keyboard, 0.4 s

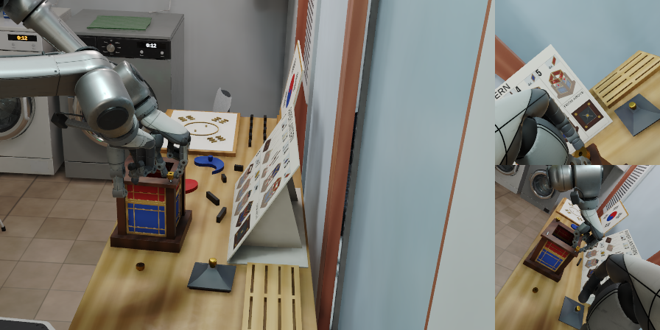R -195 540 1066, 0 100 0, 26 0 97, 26, tips 15 21 122, 17 80 123, 7 47 80, -11 43 71. L -149 639 1354, 0 100 1, -100 0 8, 3, tips 16 -36 133, 17 -63 135, 7 -48 68, -11 -47 60. Base. Camera 842, 2 41 91, 100 -4 0

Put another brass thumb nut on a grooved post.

L> f6 x3
